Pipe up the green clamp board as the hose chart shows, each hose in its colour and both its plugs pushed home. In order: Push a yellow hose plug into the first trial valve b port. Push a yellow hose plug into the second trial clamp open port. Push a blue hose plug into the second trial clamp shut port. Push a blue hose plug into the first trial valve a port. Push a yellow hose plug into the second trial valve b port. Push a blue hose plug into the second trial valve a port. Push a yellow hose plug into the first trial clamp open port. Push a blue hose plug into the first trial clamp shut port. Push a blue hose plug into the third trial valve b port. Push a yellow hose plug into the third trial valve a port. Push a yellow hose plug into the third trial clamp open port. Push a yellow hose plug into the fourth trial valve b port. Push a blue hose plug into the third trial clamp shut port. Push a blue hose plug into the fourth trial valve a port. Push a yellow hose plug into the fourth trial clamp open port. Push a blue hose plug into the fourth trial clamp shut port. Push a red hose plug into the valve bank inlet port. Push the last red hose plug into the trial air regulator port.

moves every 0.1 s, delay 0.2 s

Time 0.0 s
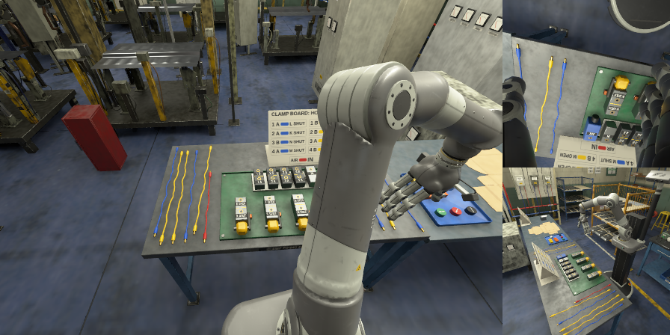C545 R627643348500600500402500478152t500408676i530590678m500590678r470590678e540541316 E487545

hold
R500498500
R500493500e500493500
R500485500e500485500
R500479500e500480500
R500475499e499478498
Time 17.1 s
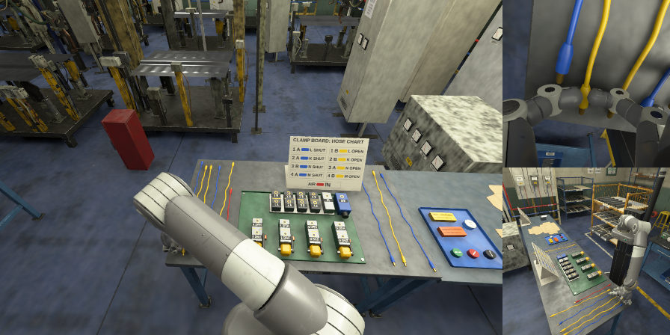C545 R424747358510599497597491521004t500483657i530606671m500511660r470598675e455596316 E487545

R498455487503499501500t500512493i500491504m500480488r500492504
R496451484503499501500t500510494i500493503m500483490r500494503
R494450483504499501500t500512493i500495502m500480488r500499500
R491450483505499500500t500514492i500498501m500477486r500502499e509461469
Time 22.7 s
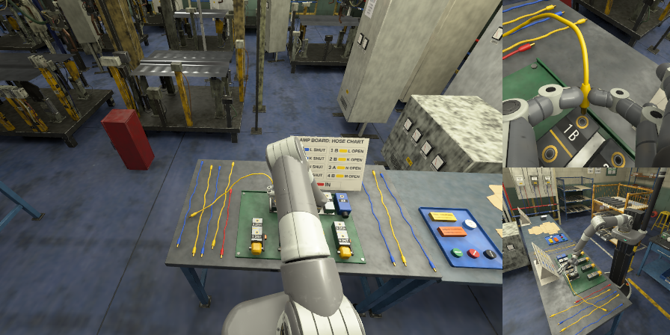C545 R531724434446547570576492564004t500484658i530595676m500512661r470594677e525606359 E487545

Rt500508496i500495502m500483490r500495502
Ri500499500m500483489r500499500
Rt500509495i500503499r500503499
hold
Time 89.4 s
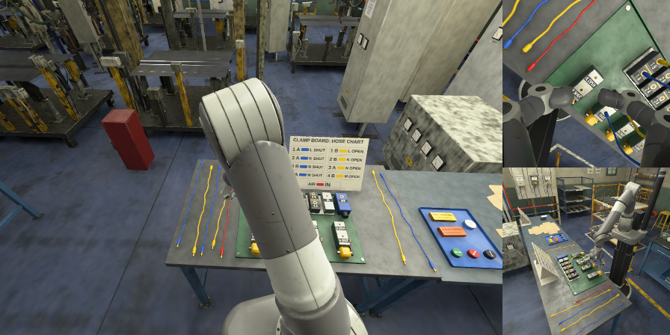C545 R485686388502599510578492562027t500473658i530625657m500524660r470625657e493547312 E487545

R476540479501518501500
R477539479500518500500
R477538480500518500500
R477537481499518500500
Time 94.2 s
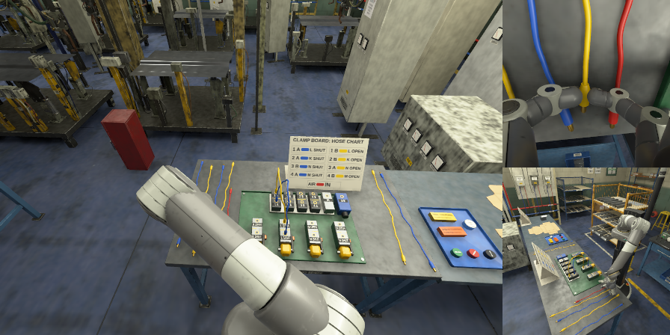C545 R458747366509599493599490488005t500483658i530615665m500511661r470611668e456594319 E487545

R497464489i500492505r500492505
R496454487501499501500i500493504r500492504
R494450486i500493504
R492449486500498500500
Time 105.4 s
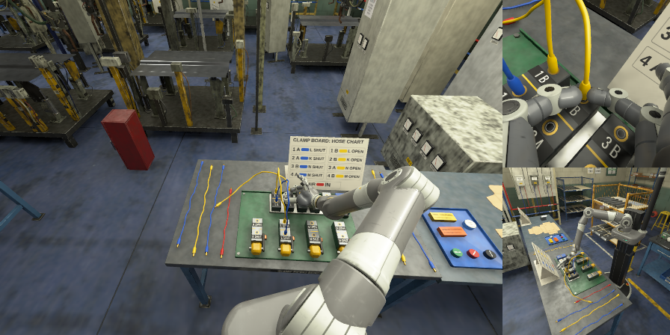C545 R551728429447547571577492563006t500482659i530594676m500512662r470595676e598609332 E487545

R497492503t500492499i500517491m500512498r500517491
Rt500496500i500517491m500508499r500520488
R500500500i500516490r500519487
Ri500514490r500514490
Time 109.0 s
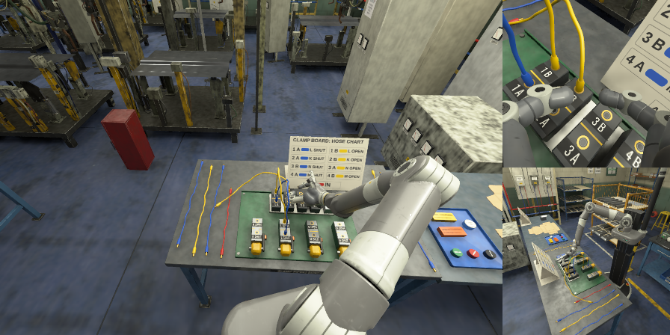C545 R560716420450554568577491563028t500473658i530623659m500525660r470622659e597588326 E487545

R517456480488498490500
R512454480487497489500
R505453482487496489500
R497454484486495488500
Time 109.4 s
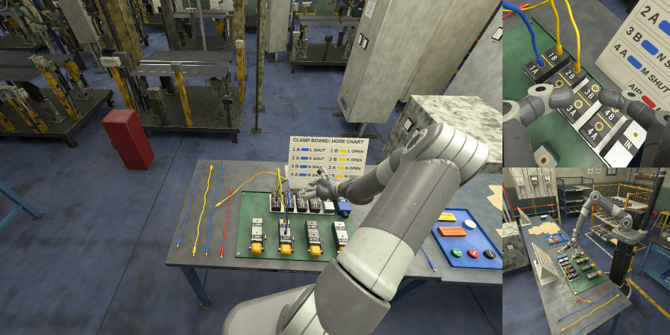C545 R569697410458570557575491566027t500474658i530623659m500524660r470622659e581561320 E487545

R486458488486494487500
R477461491488493487500
R466466493489491488500
R458471495489491488500
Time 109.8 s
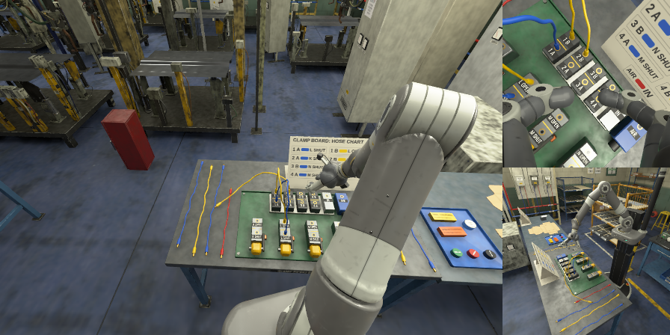C545 R567679403469586540568491572027t500474658i530623659m500524660r470622659e556544315 E487545

R452477497490491489500
R448481498492491489500
R447486498493492490500
R447490498494494492500
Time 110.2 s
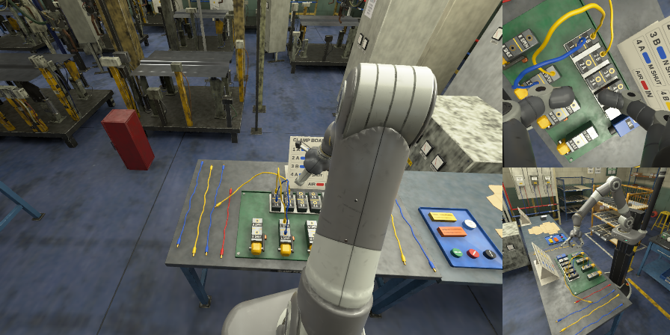C545 R549667400480595524557491582027t500474658i530623659m500524660r470622659e537538311 E487545

R447495498495495493500
R446499497496496494500
R447503494497498495500
R448506493498500496500
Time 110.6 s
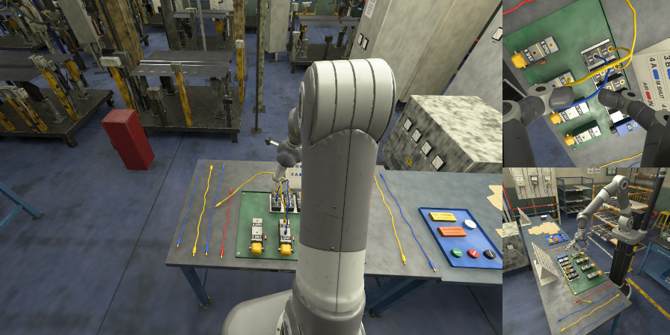C545 R526664399490598515549492587027t500474658i530623659m500524660r470622659e524537309 E487545

R450511490498504497500
R453517487499507498500
R457523483500510499500
R460526480501513501500
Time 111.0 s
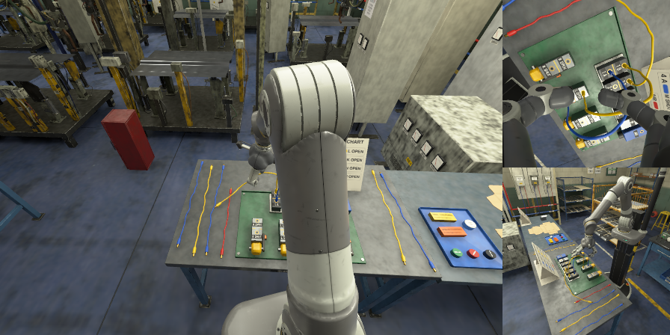C545 R504667396496599512551492585027t500474658i530623659m500524660r470622659e513539309 E487545

R466530478501515502500
R472532477502517502500
R476532477502518502500
R479532477502517503500
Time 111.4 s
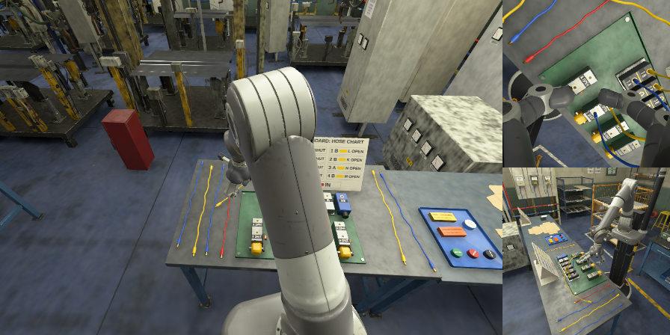C545 R487680387498599514568492573027t500474658i530623659m500524660r470622659e502542309 E487545

R481532478503517502500
R483533478503518501500
R483534478502518501500
R482535478501518501500
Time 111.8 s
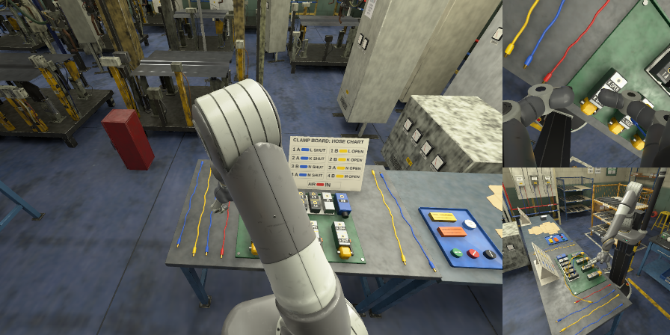C545 R478694377499598517586492551027t500474658i530623659m500524660r470622659e489547308 E487545

R480536479500517500500
R478537479498516500500
R474538481495515499500
R471538483493514499500
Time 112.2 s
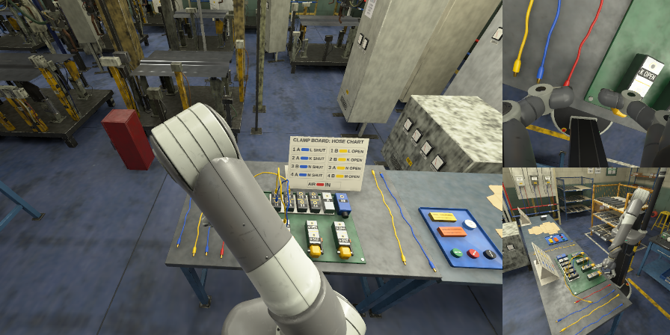C545 R469710368504598517596492526027t500474658i530623659m500524660r470622659e474558308 E487545

R471537487491511499500
R474534491491507499500
R479531494492504500500
R484527497493502500500
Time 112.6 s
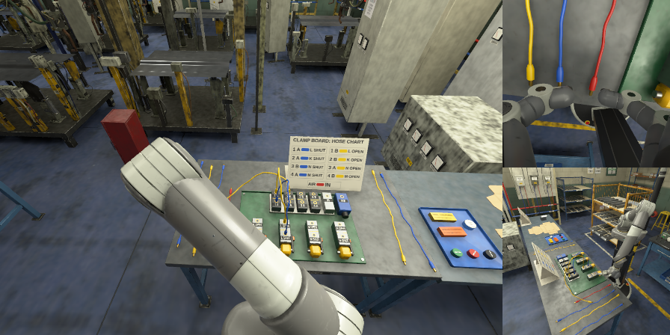C545 R459725361508599507599492508027t500474658i530623659m500524660r470622659e463570309 E487545

R490522499495501500500
R495517500
R499509500
R500502500500500501500
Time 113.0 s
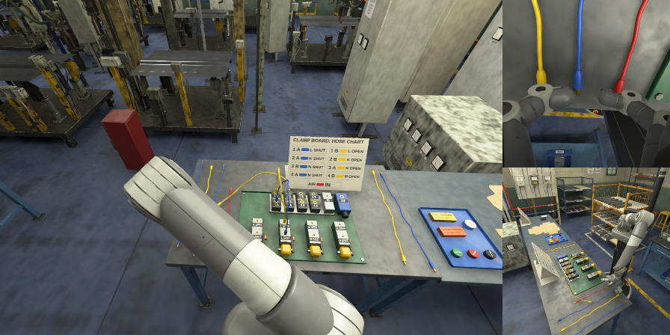C545 R451738359509599495599491505027t500474658i530623659m500524660r470622659e457585314 E487545

hold
hold
R500503499500496500500
R500506499500492501500
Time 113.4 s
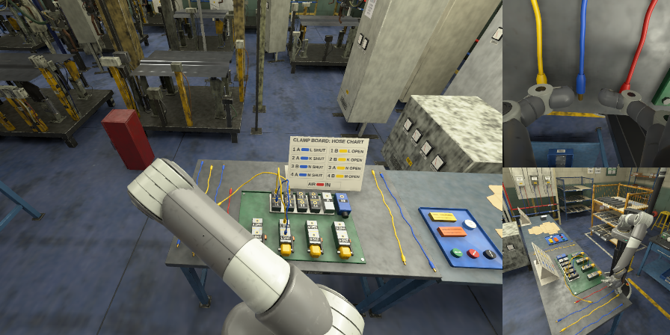C545 R451740359508600495600492505027t500474658i530623659m500524660r470622659e457585314 E487545

R500509499500489501500
R499510498500488501500
R499511498500487501500
R499510498500487501500
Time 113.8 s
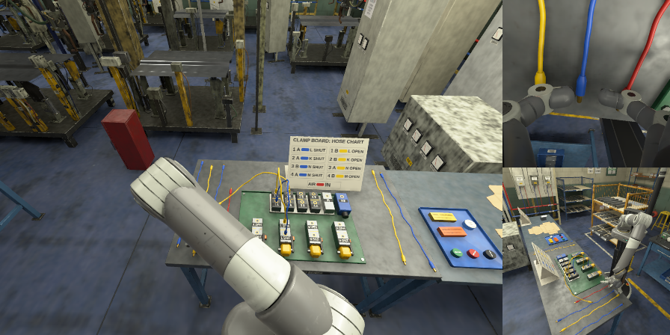C545 R451743359508600496598493518027t500474658i530623659m500524660r470622659e458587316 E487545

R500509498500489501500
R500508498500491501500
R500506499500493500500
R500504500500495500500
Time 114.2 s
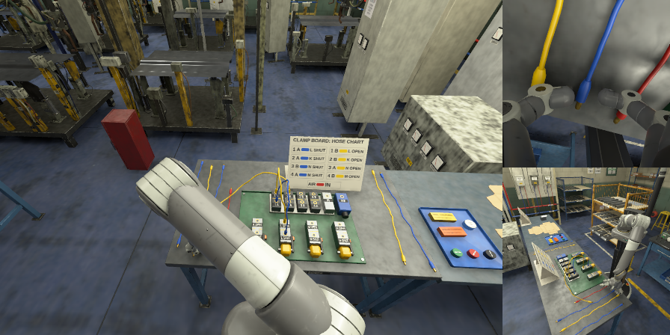C545 R450747358507600497593494535027t500474658i530623659m500524660r470622659e459589319 E487545

hold
hold
hold
hold
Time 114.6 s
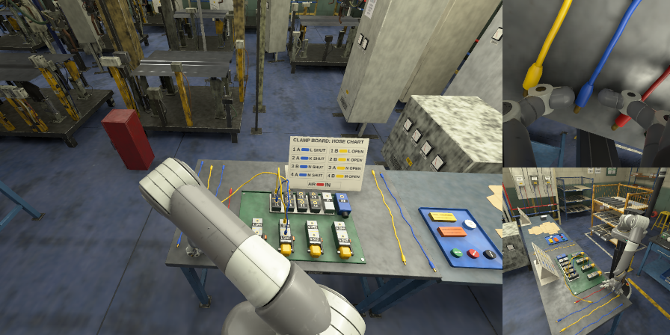C545 R450748358507600498591494541027t500474657i530623659m500524660r470622659e459590320 E487545

Rt500503501i500502498m500496500r500503498
Rt500504501m500495500
Rm500495500
Rt500504500m500495500
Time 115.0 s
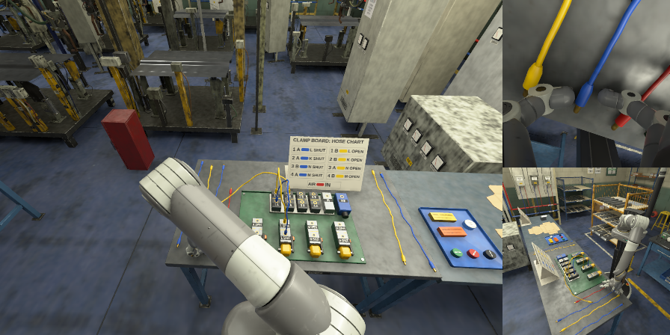C545 R450748358507600498591494541026t500474657i530623659m500524660r470623659e459590320 E487545

R500501500500499500500m500495500
Rt500503500m500495500
Rt500503500m500495500
Rt500504500m500500501
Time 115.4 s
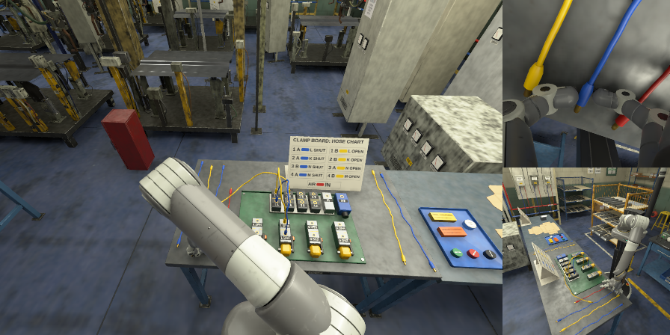C545 R450748358507600498591495542014t500479658i530622660m500517660r470624657e459590320 E487545

Rt500505497i500501499m500490494r500497503
Rt500511493i500498502m500479486r500493506
Rt500516489i500494505m500471479r500493506
Ri500492506m500475482r500492506
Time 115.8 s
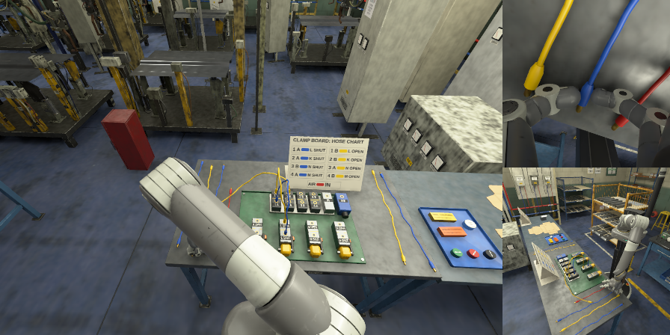C545 R450749358507600498591494542008t500482657i530621660m500513659r470623658e459590320 E487545

Rt500517491i500492506m500473483r500492506
Ri500494504r500492506
R500500499i500496503m500473482r500492505
R500498499r500492505
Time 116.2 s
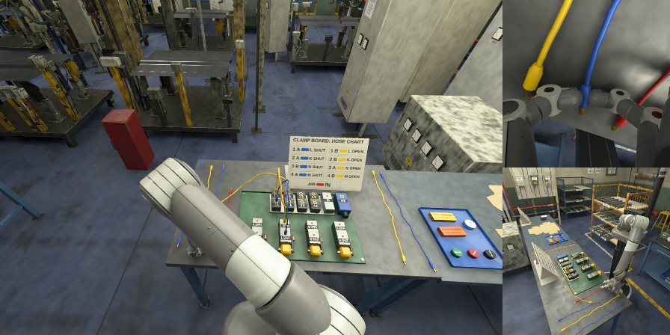C545 R450749358507600498591494541005t500483656i530612667m500511659r470613666e459590319 E487545

R502489497t500517490r500492505
R504478494i500498501r500492505
R504465491500501500500
R503457488
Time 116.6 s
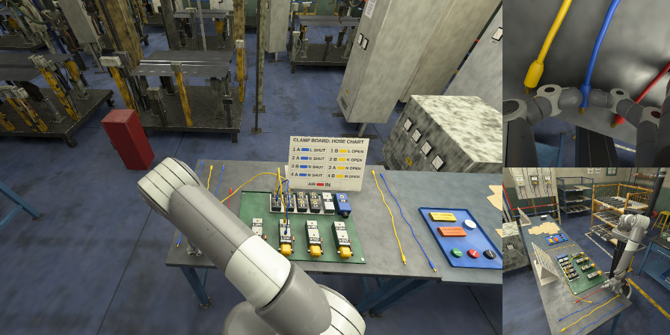C545 R451745357507600498591494542005t500483656i530609670m500511659r470604672e460585318 E487545

R501452485499502500500i500497502
R499450482499502500500i500495503r500499500
R497450481499502499500
R495451480499502499500i500498501r500499500
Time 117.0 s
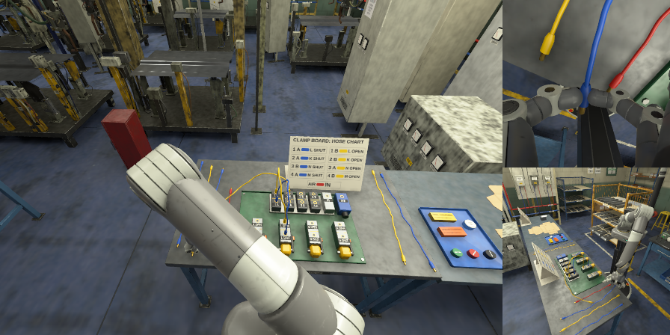C545 R452726351507600498592495539005t500484656i530606671m500511659r470599675e464567307 E487545

R493451480499502499500i500499501r500497501
R493451480499502499500
R494451479498502498500
R494450479497501498500i500504497r500498501
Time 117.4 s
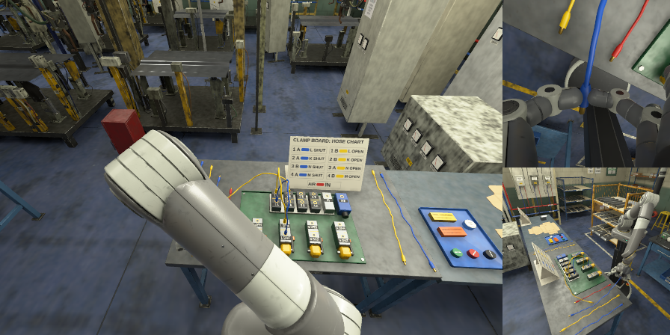C545 R449704342507600497593495537005t500484656i530604673m500511659r470597675e471552292 E487545

R494450481497500498500
R496450482496500498500
R499449484495499497500t500516490i500498501
R502448486493498496500i500495503
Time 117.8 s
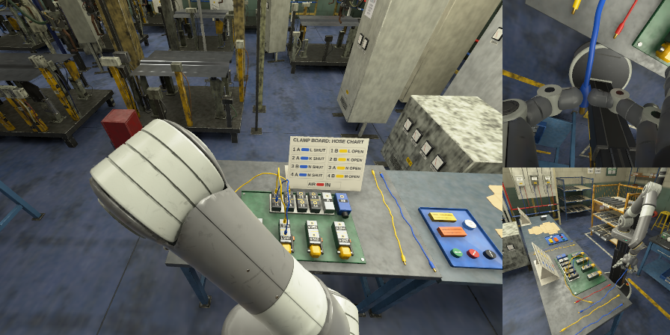C545 R447682333508599494593495536005t500484656i530606671m500511659r470595676e482541281 E487545

R506449489492496496500
R511449494491494495500
R518450499489492494500
R522452504488490493500
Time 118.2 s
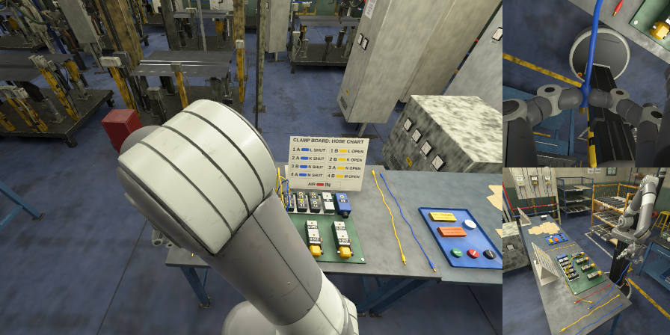C545 R448659327513598485591494540005t500484656i530603673m500511659r470594677e494534277 E487545

R526456510489488492500
R530460515489487491500
R534466520489486491500
R536471525491486492500
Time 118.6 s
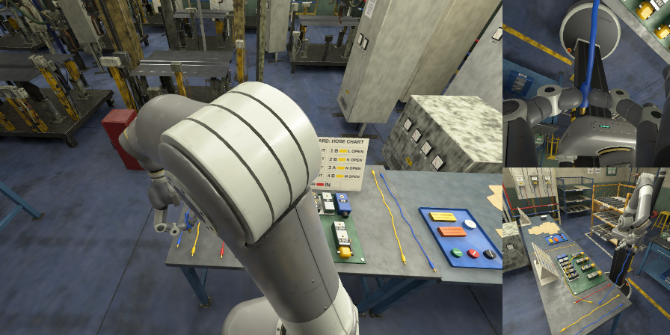C545 R459639329525593473583494555005t500484656i530602674m500511659r470594677e499532279 E487545

R536476530493485492500
R536481534494484493500
R535487537496484494500
R535491540498485496500
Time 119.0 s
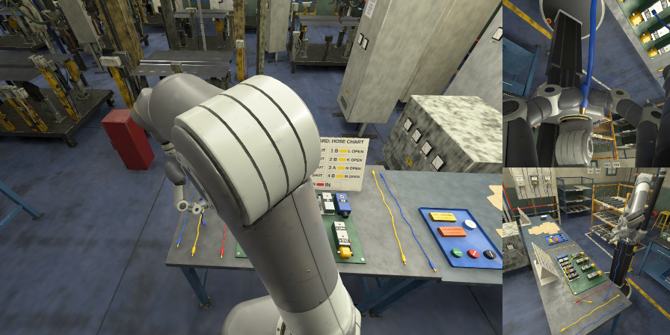C545 R475627340541586470568493573005t500484656i530602674m500511659r470594677e498533285 E487545

R533495542500485498500
R532499543502485500500
R530504545503486502500
R528507545503487504500
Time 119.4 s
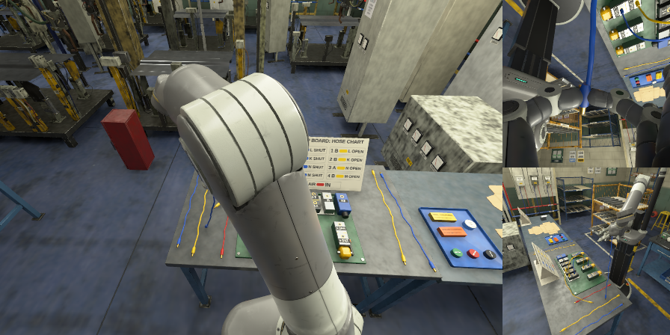C545 R490623358550584478549493587005t500484656i530602674m500511659r470594677e498535290 E487545

R528510545503487506500
R527511545504487507500
R527514545504488508500
R526516544504489510500
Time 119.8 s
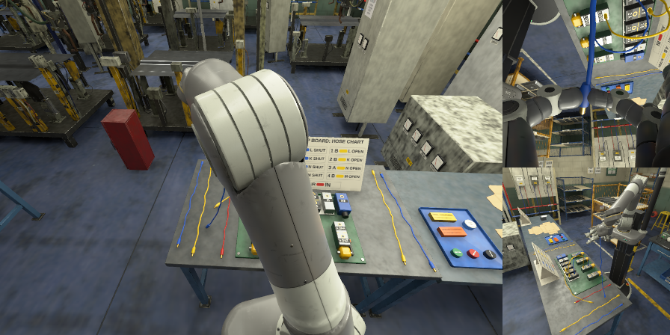C545 R503627378547588490532494595005t500484656i530602674m500511659r470594677e501536296 E487545

R527519544504489511500
R528521543504490512500
R528524540504491513500
R528526538504492514500
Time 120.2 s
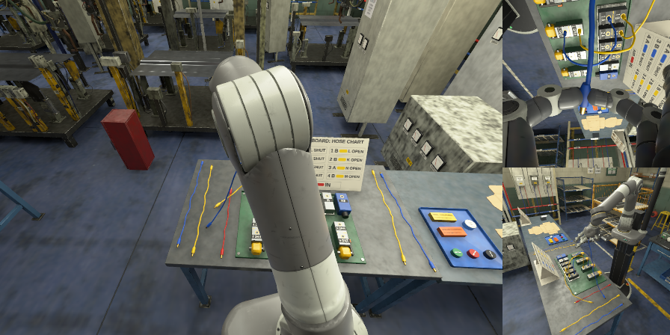C545 R514635397534594500517494598005t500484656i530602674m500511659r470594677e505539306 E487545

R530528536503493515500
R532531533503494516500
R534534528503495517500
R535537523503497517500
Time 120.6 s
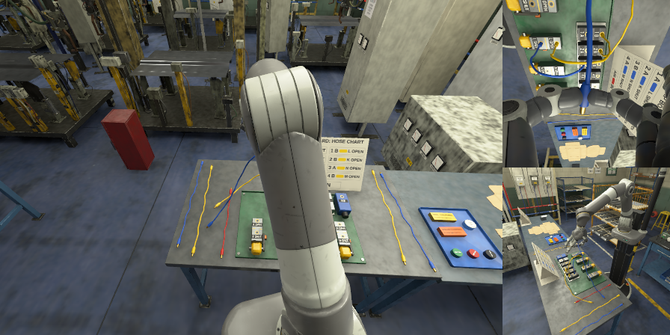C545 R527647413514599505507494600004t500484656i530602674m500511659r470594677e515544319 E487545

R535539517503499518500
R535541512502501519500
R536542507503503519500
R535544502503504519500
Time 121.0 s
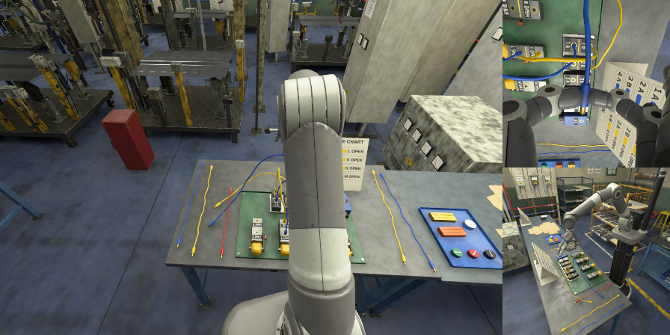C545 R541664422489599508504493600004t500484656i530602674m500511659r470594677e532553331 E487545

R532544497503505519500
R528543495503506519500
R523542493504506519500e548531509
R519541491504506519500
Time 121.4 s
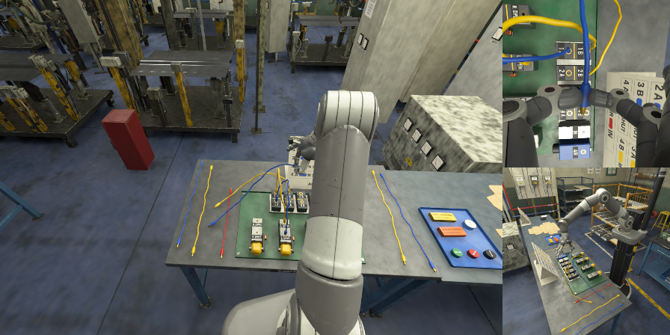C545 R553680423466594511511492599004t500484656i530602674m500511659r470594677e548562337 E487545

R512538490504506519500
R505536490504506519500
R497534491505505519500
R488532493505504518500
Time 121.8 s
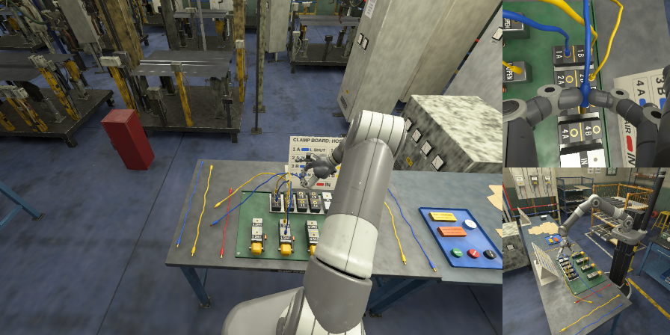C545 R561699419441578520522492597004t500484656i530602674m500511659r470594677e573579340 E487545

R480530496505503517500
R474529498505502516500
R474527499504502513500
R477524500503501510500
